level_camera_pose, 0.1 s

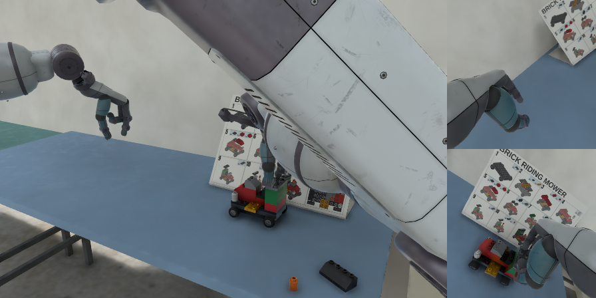R 125 343 772, -1 100 2, 52 -1 85, 13, tips 24 35 132, 26 82 134, 9 54 93. L -346 285 1047, -1 100 0, -64 -1 -77, 20, tips 21 -30 153, 23 -86 155, 9 -54 93. Base. Camera 447, 0 31 95, 100 1 0
R531586443499600502552499585013t500500500i500500500m500500500 L413571512499600500436499423020t500500500i500500500m500500500 B500500500

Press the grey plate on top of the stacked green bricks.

R532588443500600500552500585017t501497505i499502506m500501500 L414571512499600500436499423020
